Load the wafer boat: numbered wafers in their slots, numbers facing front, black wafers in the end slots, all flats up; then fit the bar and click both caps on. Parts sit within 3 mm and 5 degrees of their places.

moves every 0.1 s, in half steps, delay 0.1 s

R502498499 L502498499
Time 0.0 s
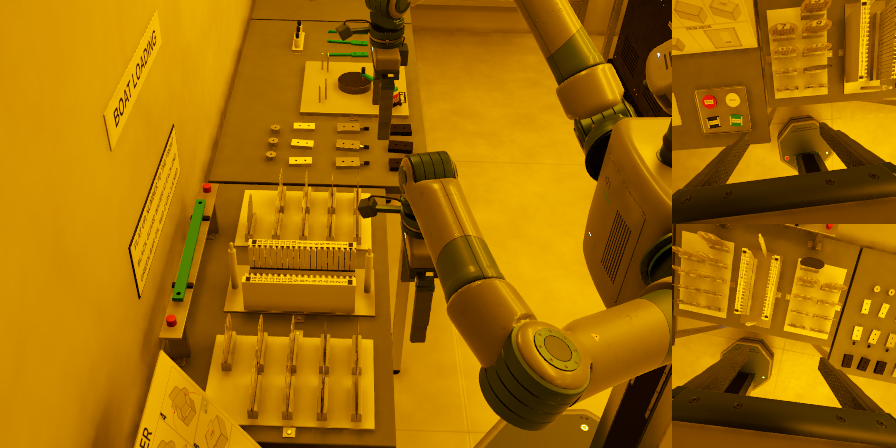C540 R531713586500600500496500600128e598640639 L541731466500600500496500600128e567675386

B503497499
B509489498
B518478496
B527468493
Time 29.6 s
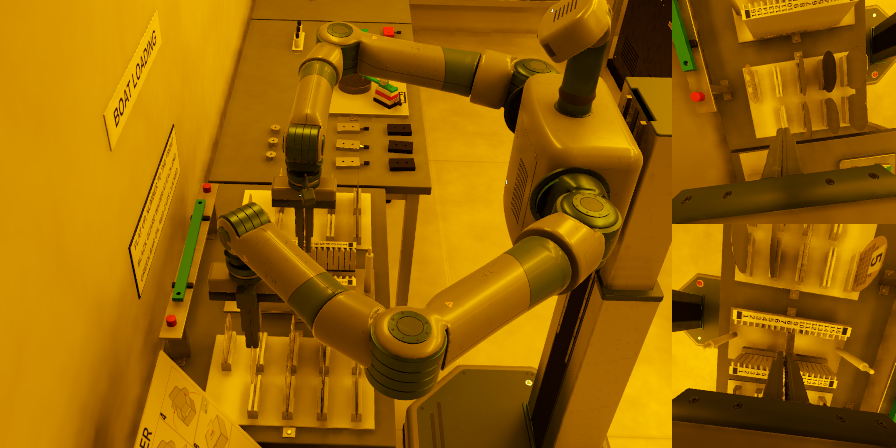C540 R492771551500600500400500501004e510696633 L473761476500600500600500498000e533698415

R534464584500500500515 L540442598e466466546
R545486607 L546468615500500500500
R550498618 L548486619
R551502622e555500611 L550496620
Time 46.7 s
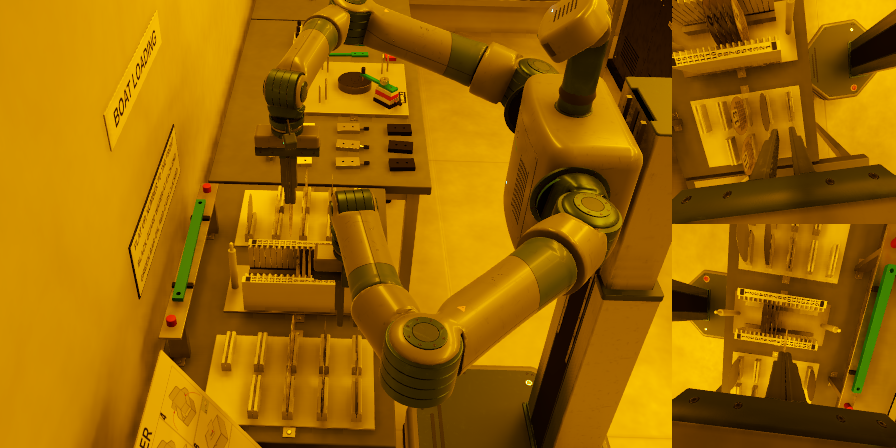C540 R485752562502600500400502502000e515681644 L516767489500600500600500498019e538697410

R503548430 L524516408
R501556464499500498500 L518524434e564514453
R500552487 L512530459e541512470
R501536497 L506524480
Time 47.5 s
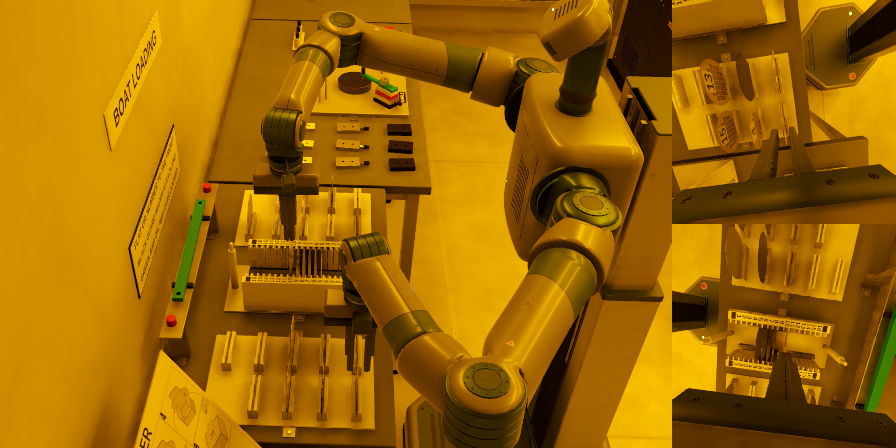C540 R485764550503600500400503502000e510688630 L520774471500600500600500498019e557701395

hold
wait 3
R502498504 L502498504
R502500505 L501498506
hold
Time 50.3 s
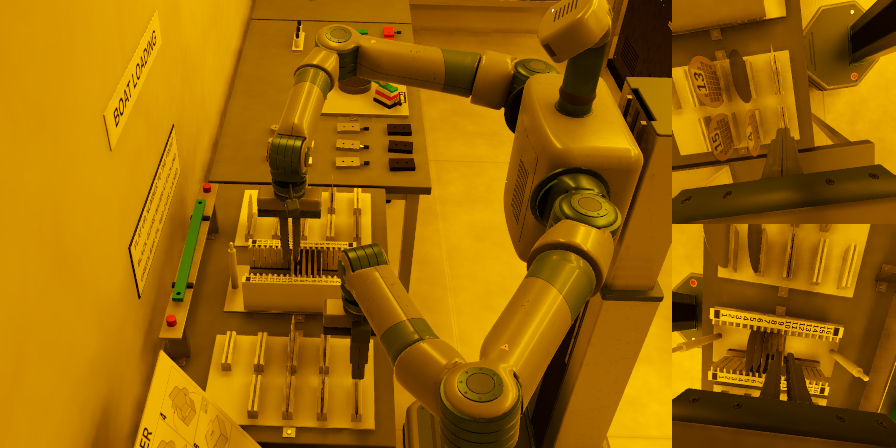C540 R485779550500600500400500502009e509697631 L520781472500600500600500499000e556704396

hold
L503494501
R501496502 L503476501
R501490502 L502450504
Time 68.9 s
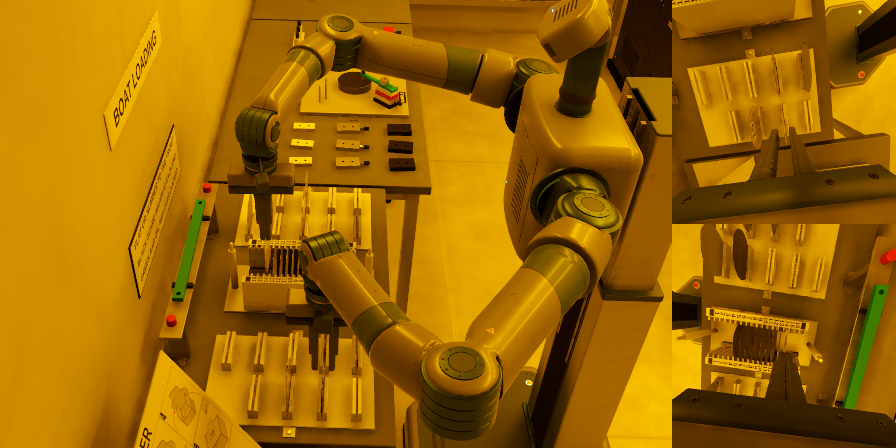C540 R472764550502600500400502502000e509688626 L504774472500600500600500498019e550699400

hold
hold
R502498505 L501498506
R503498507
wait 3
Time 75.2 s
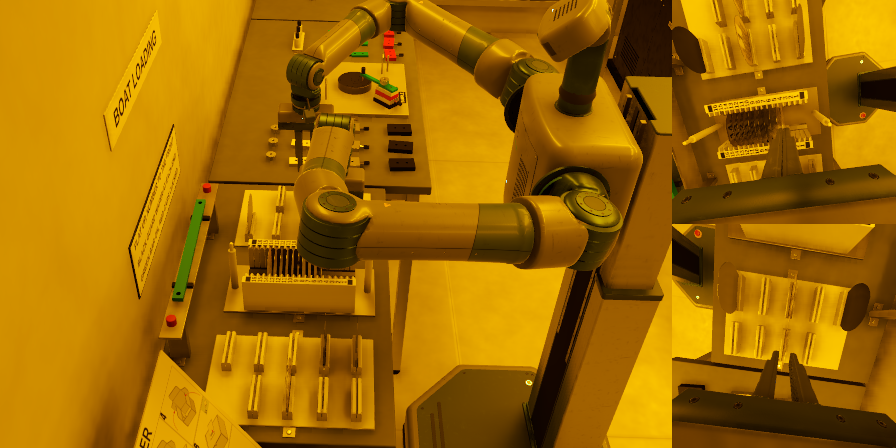C540 R490776628500600500400500502019e546695690 L505767550497600500600503498000e508689466

R502516499 L501554497501500497500
L501542497500500496500
L501524497
R503498497
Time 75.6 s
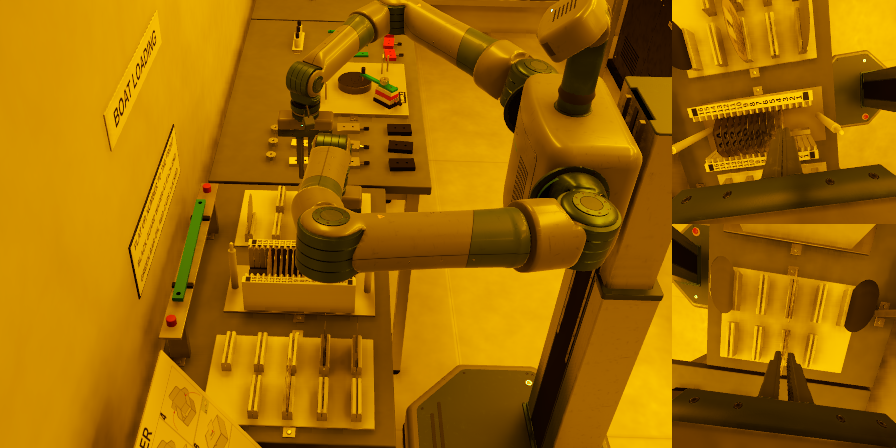C540 R490780628500600500400500502011e546697690 L505778550499600500600501498000e507696466

hold
R504498498500500500489
R502498499
L501502497
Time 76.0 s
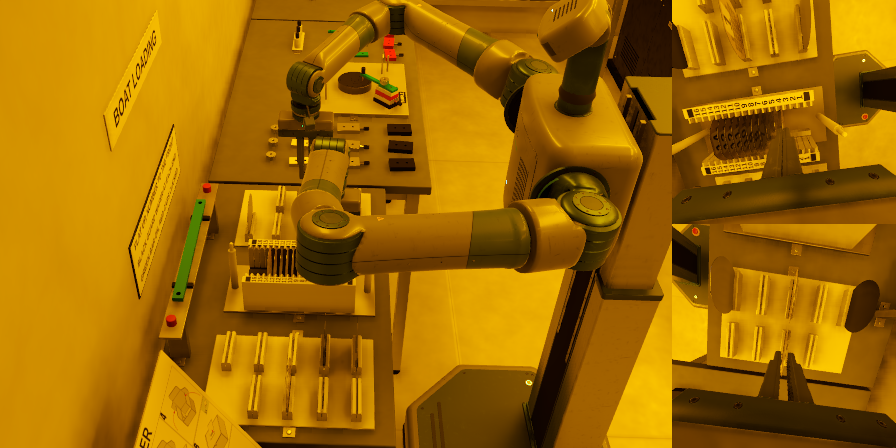C540 R490781628500600500400500502000e546697690 L505779550500600500600500498000e507697466

hold
L501502497500500500510
L502502499500500500507
L499500498
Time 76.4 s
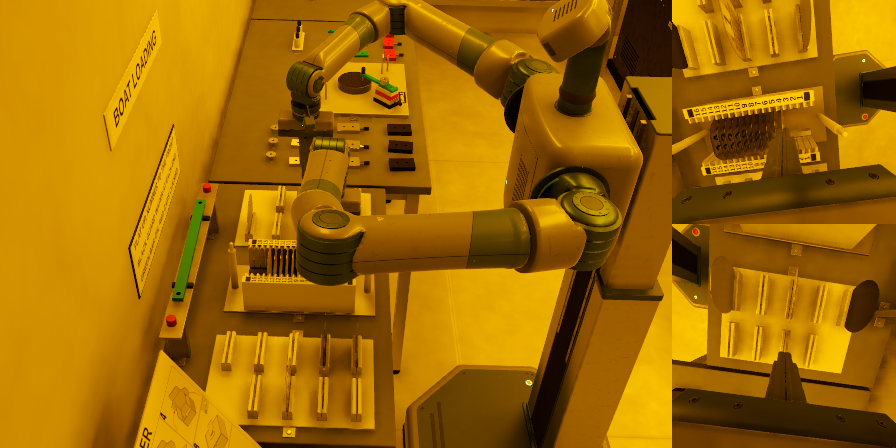C540 R490780628500600500400500502000e546697690 L505779550500600500600500498007e507697466

hold
R501492497
R504470498 L502494499
R503442497 L502488499
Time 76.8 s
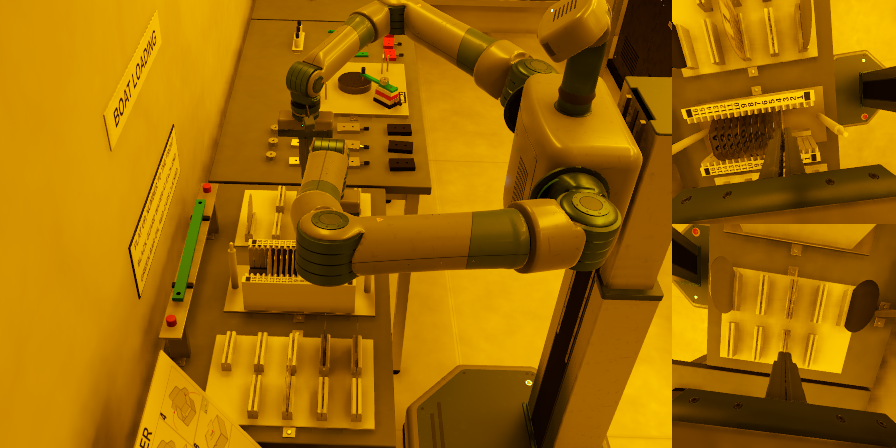C540 R490780628500600500400500502000e546697690 L505780550500600500600500498004e507698466

R504416494 L504470498
R505400487 L502452495
R512392468e491448484 L500436487e508458488
R518398443e481442473 L497434470
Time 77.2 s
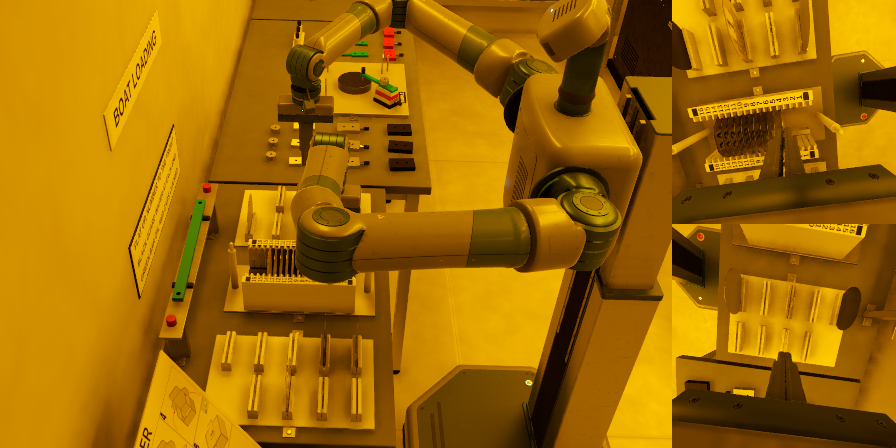C540 R491768627500600500400500502000e547692691 L505775550499600500600501498004e507695466

R525420416 L489446441
R531446395 L482466412502500499515
R534472381500500500500 L476486390
R536488376 L476498379
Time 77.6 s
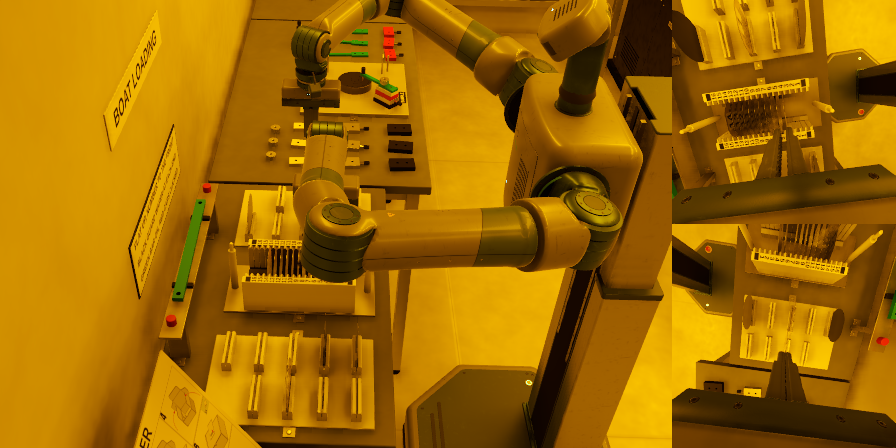C540 R494753614500600500400500502000e542682684 L503766541499600500600501498019e510689457

R536496378e439480424 L477504378e543508397
R538498377e438478418 L476504379e549506401
R538498377499500503500e440478411 L476504379
R538498377e441482404 L475504377
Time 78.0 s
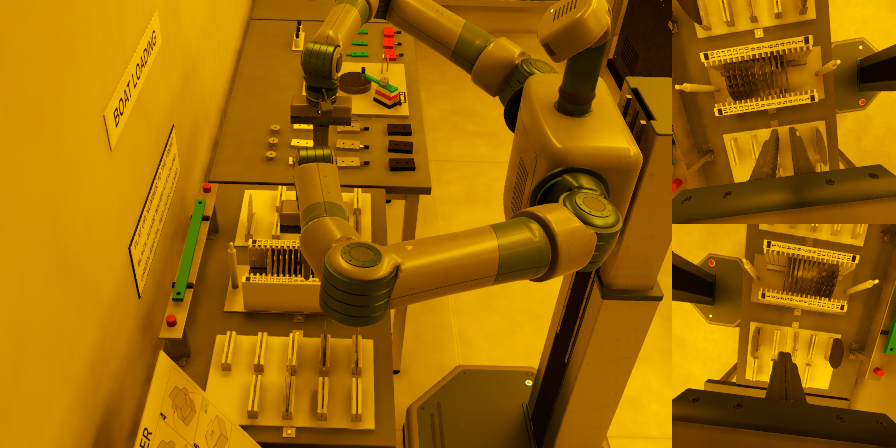C540 R501751592500600500400500502000e531678671 L498766519500600501600500498019e519690437

R534498377e444482398 L475504377
R529500377 L475504377
R522502375 L476504379
R515510383 L475506384
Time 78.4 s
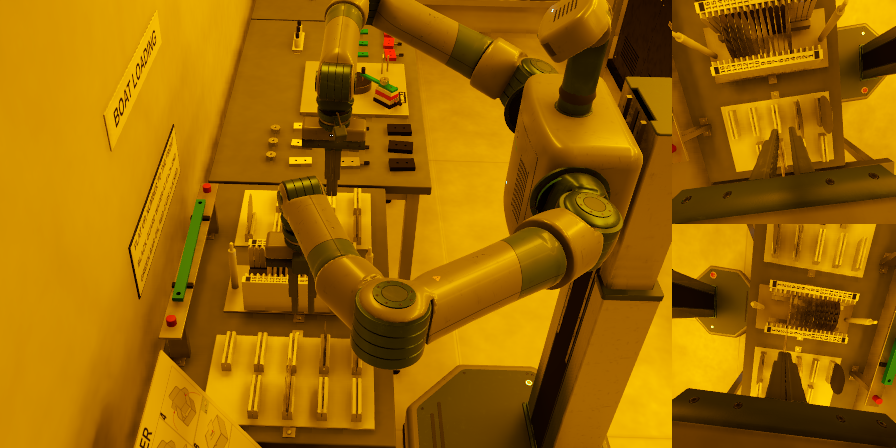C540 R507751570499600501400498502000e521674653 L493767497500600501600500498019e530692420

R508532406 L479512395
R503552435 L482520413e539514460
R500558467499500503500 L488526440
R501548488 L492528464
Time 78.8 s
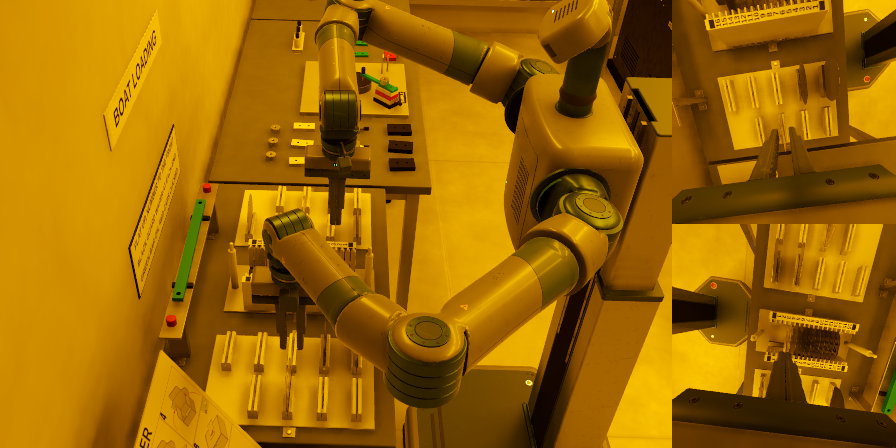C540 R509756551499600501400499502000e514676635 L489769477500600501600500498019e540695409

R502532499 L497522484498500501500
R503518501 L500514496
hold
hold
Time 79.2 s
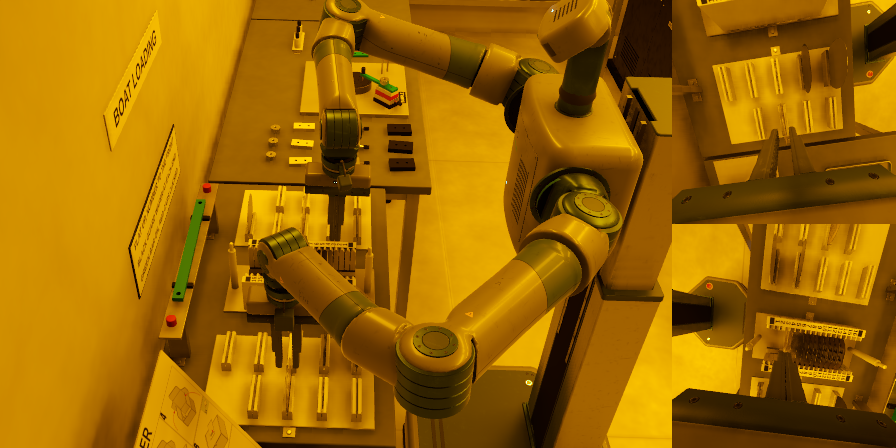C540 R508764549498600501400498502000e512680633 L488774472500600501600500498019e542697407

hold
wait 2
R502498504
R501498506 L502498505
R502500508
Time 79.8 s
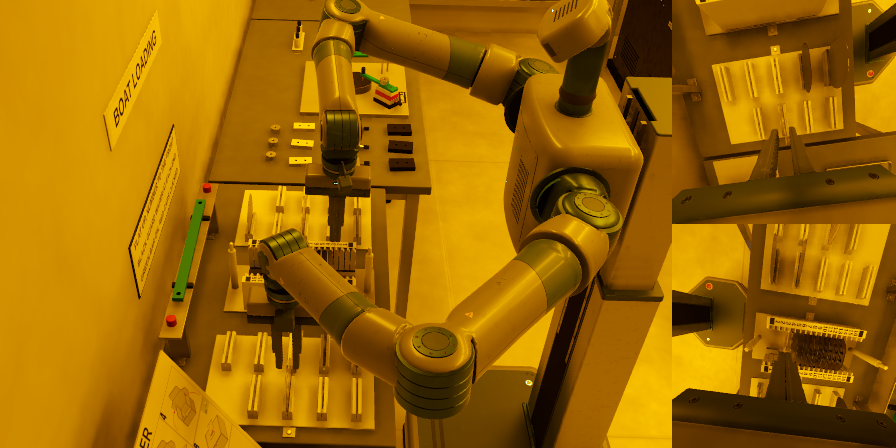C540 R508764549498600500400498502000e512681633 L488774472500600500600500498019e542698407

L502498505
hold
R503498501
hold
R503500501
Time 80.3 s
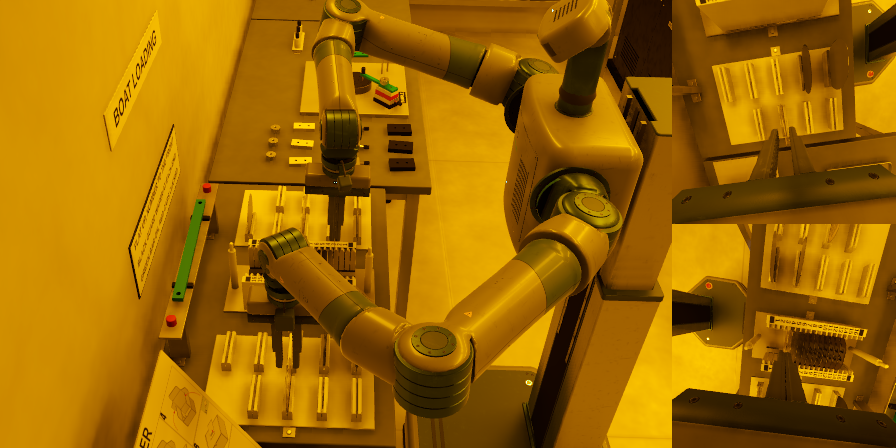C540 R508764550498600500400498502000e512681633 L488774473500600500600500498019e542698407

R501522502e497512497 L501512502
R501548502e493526494 L501528502
R501564502 L501534502
R501564502 L501526502500500500492
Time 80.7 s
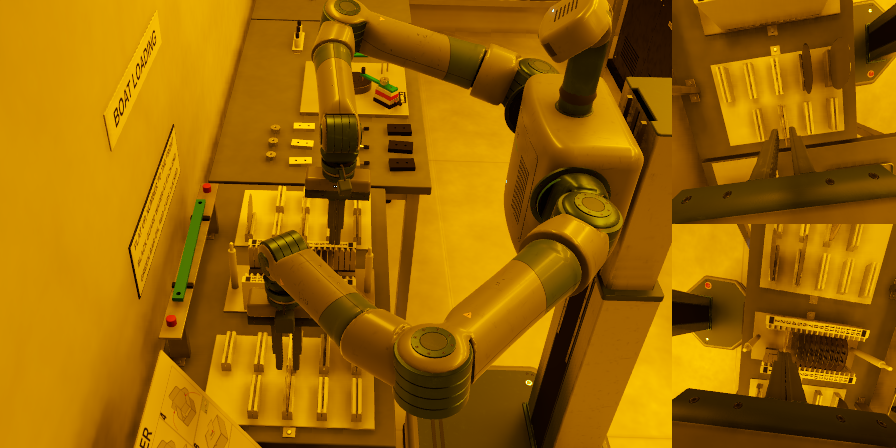C540 R508768550498600500400498502000e512682633 L488777473500600500600500498019e541699407

R501552502499500498500 L503514501
R501538502498500496500 L503504503
R501522502
R502510504499500498500
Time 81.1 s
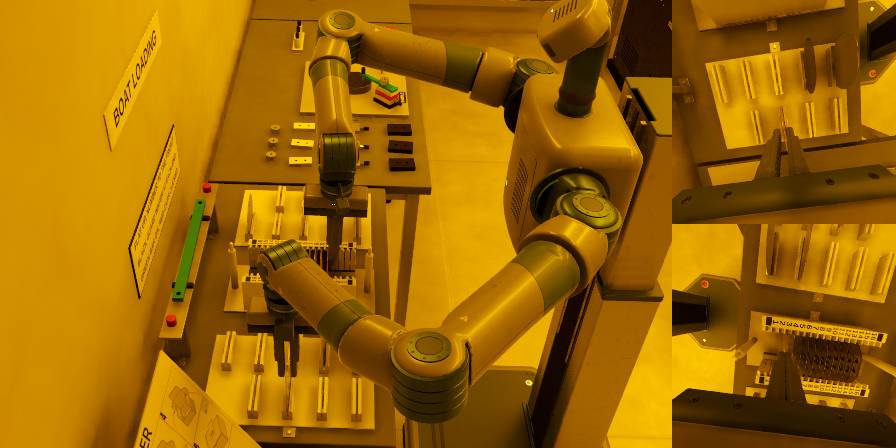C540 R508778550499600500400499502000e510689632 L488781473500600500600500498011e541700407

hold
R503500503 L503498501498500501489
hold
R503502503500500500510
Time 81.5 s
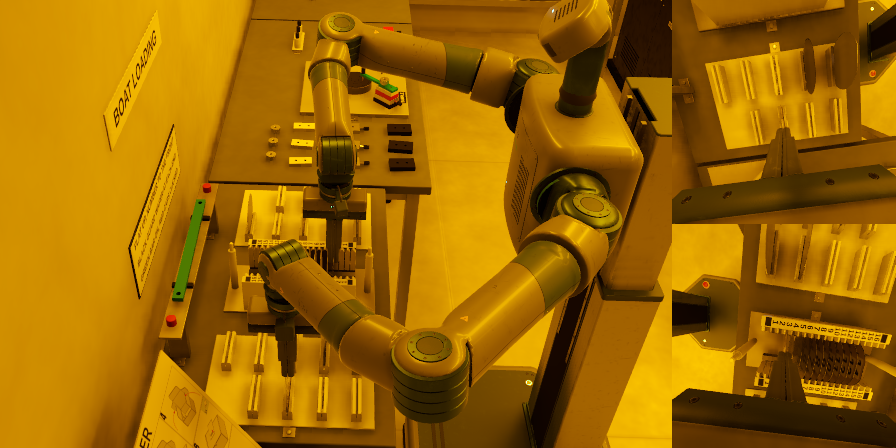C540 R508779550499600500400499502000e510690632 L488781473500600500600500498000e541700407

R503502503500500500507 L501498502500500500500
L501496502
R499498503 L501476502
R501492502 L503452501
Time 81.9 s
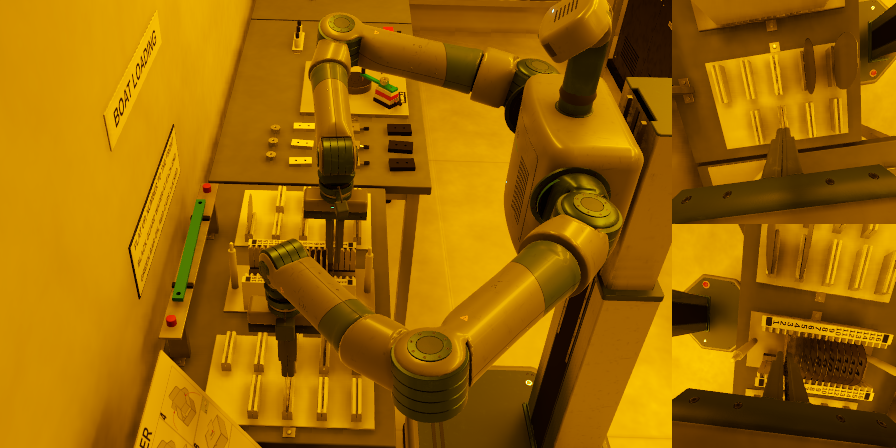C540 R508780550500600500400500502004e510691632 L488780473500600500600500498000e541700407

R503476501 L502422504e501466502
R503460503500500500500 L502404510e497454508
R503442507 L495392527e482448524
R507432515 L489392549e467450539
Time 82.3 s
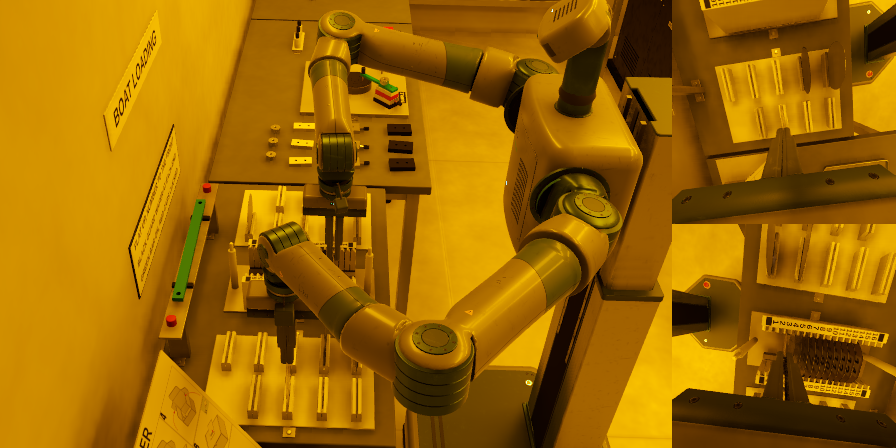C540 R508776550500600500400500502004e511689633 L488769473500600500600500498000e542695407

R512440541 L480412577e450454558
R523460571500500500515 L473438600e435464578
R530482594 L469466615499500498500e427476591
R534496608 L466484623e425486600
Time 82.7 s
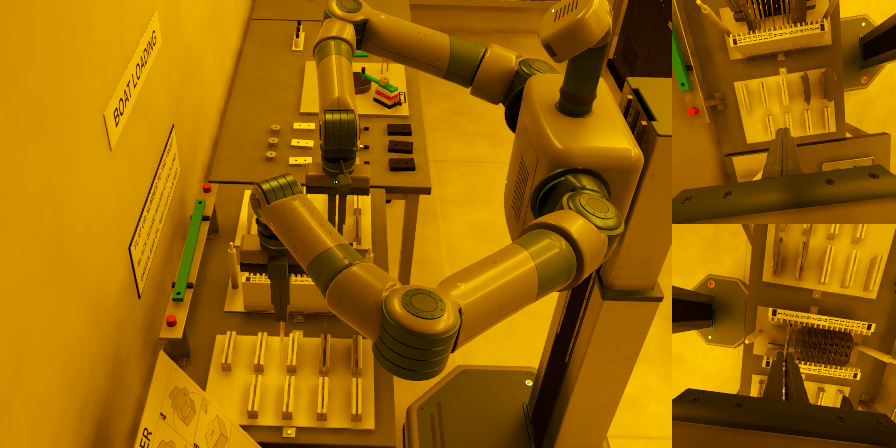C540 R510766556499600500400499502008e514682640 L484753485500600500600500498000e534686416

R536502611 L466494623e430490602
R537506610 L466498623e435494607
R536508609 L465498621e439498612
R535510609 L466498623e446498613
